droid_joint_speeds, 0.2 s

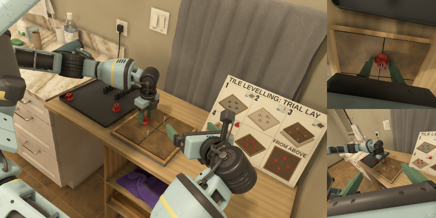R joints 69 52 -14 86 -60 84 -50, 541 -314 324, 23 92 -31, 97 -26 -4, 110. L joints 93 2 -66 47 -120 93 151, 624 63 48, 0 1 -100, 93 36 0, 44. Torso joints 443. Base. Camera 168 -695 752, 47 66 -59, 85 -50 13

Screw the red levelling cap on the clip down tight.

[0.00, 0.00, 0.00, 0.00, 0.00, 0.00, 0.00, 0.00, -0.04, -0.03, 0.13, -0.03, -0.12, 0.04, 1.48, 0.97, 0.000, 0.000, 0.000, 0.00]
